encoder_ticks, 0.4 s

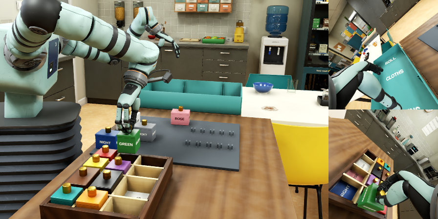R joints 116 92 -121 113 -132 125 -62, 372 -453 142, 0 1 -100, -58 -81 -1, 10, tips 11 27 105, 19 49 106, 4 50 106. L joints 61 44 -12 103 94 -136 85, 565 242 240, 0 0 -100, -100 0 0, 81, tips 13 10 103, 18 -89 104, 3 -90 105. Torso joints 243. Base. Camera 357 -1286 438, 12 95 -28, 99 -12 1
3365,3092,666,3336,548,3467,1346,10,11,27,105,19,49,106,4,50,106,2745,2551,1910,3215,3121,502,3010,81,13,10,103,18,-89,104,3,-90,105,243,0,0,2048

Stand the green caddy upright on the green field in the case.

3361,3112,657,3343,535,3461,1341,0,11,38,101,18,43,104,4,44,103,2745,2551,1910,3215,3121,502,3011,81,13,10,103,18,-89,104,3,-90,105,243,0,0,2048
